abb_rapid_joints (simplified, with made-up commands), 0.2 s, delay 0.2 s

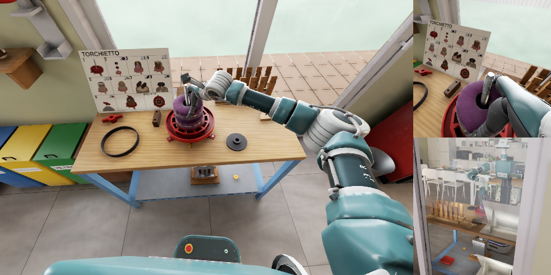R joints 73 23 -82 86 -121 47 -114, 619 115 162, -11 47 -87, 98 21 -1, 96, tips 15 -17 119, 21 121 114, 4 122 115, -13 118 115, -28 114 95. Torso joints 682. Base. Camera 128 2 633, 58 4 -82, 6 -100 0
MoveAbsJ [73.3,23.4,-82.1,86.0,-121.4,46.9,-114.4], v10, fine, tool0;
g_MoveTo 96.0;
Set_thumb [15.0,-16.6,118.7];
Set_index [21.1,121.1,113.9];
Set_middle [3.9,122.3,114.7];
Set_ring [-13.1,118.2,114.8];
Set_little [-28.1,113.6,95.5];
Set_torso [681.6];
Set_base [0.0,0.0,0.0];

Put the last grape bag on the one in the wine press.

MoveAbsJ [73.1,23.5,-82.2,86.0,-121.8,46.6,-114.3], v20, fine, tool0;
Set_thumb [16.0,12.3,124.7];
Set_index [20.3,103.7,120.5];
Set_middle [3.6,110.6,118.2];
Set_ring [-11.1,109.6,117.8];
Set_little [-28.2,113.6,95.7];
